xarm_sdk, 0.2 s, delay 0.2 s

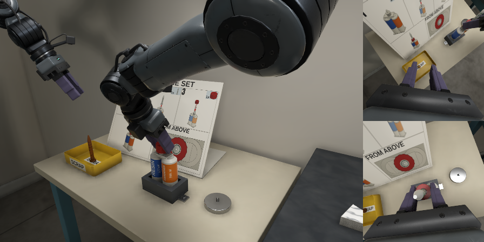R 413 13 943, 49 -3 -87, -7 -100 0, 35. L 371 329 1051, 36 -35 -87, -70 -71 0, 34. Base. Camera -12 -398 1234, 73 59 -36, 62 -79 -4
right.set_servo_cartesian([412.8, 12.9, 943.3, -179.9, -29.7, -4.2])
right.set_gripper_position(316)
left.set_servo_cartesian([370.8, 328.8, 1051.1, -179.7, -30.1, -44.9])
left.set_gripper_position(307)
base.move(0.0, 0.0, 0.0)

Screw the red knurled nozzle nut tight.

right.set_servo_cartesian([412.0, 13.1, 943.2, -180.1, -30.0, -55.5])
right.set_gripper_position(230)
left.set_servo_cartesian([371.6, 328.7, 1051.4, -179.7, -30.2, -45.0])
